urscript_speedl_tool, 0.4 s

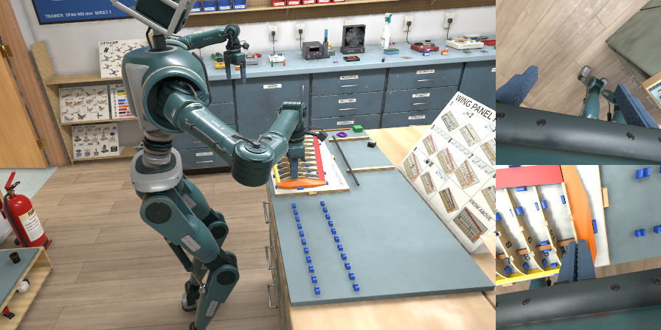R 111 570 934, 2 100 -1, 5 -1 -100, 2. L -83 444 1608, 0 100 1, 59 1 -81, 110. Base. Camera 637, -3 49 87, 100 6 0

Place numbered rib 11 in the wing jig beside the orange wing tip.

speedl(in_tool([0.001, 0.000, 0.007, 0.00, 0.00, 0.00]), a=5) # right
rq_move(255) # right
speedl(in_tool([0.000, 0.000, 0.000, 0.00, 0.00, 0.00]), a=5) # left
rq_move(0) # left
set_base([0.000, 0.000, 0.000])
